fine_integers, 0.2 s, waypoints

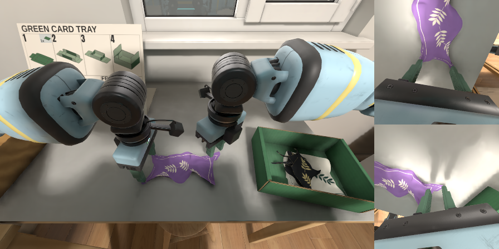R 469 -78 819, 0 0 -100, 61 -80 0, 26. L 431 108 803, -1 2 -100, -99 15 1, 69. Base. Head 0 46. Camera 242 0 1148, 70 0 -72, 0 -100 0
46859,-7766,81884,29748,10035,8,2643,43101,10751,80316,-20389,23819,291,6872,0,0,0,-10,7987

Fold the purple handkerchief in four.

47059,-8366,81384,30157,8728,7,2643,43102,10538,80215,-20520,23622,418,6872,-1,19,5,-10,7978
